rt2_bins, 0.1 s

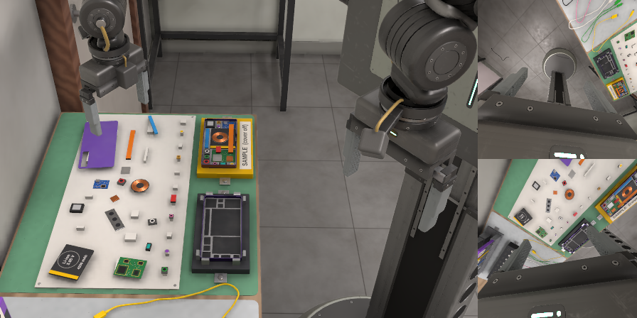R 448 -414 286, -1 0 -100, -97 -23 0, 110. L 368 120 446, 0 0 -100, 0 -100 0, 110. Base. Camera 840 398 957, -48 -57 -67, -77 63 1

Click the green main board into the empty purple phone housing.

0 126 122 119 128 129 155 0 128 128 128 128 128 128 0 128 128 128
